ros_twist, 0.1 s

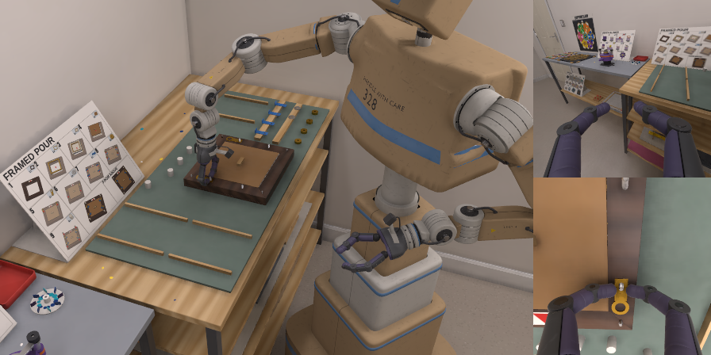R 423 -410 839, 0 -1 -100, 77 64 0, 12, tips 0 -16 130, 0 13 131. L 331 179 969, 91 -33 -27, -34 -94 0, 34, tips 0 25 146, 0 -25 146. Base. Camera 968 905 1937, -40 -69 -61, -87 50 1

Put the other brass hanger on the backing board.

right_twist: {linear: {x: 0.000, y: 0.000, z: 0.000}, angular: {x: 0.00, y: 0.00, z: 0.00}}
right_gripper: {position: 0.000}
right_thumb: {thumb_x: 0.000, thumb_y: -0.019, thumb_z: 0.009}
right_index: {index_x: 0.000, index_y: 0.036, index_z: 0.015}
left_twist: {linear: {x: 0.000, y: 0.000, z: 0.000}, angular: {x: 0.00, y: 0.00, z: 0.00}}
left_gripper: {position: 0.034}
left_thumb: {thumb_x: 0.000, thumb_y: 0.000, thumb_z: 0.000}
left_index: {index_x: 0.000, index_y: 0.000, index_z: 0.000}
cmd_vel: {linear: {x: 0.000, y: 0.000}, angular: {z: 0.00}}
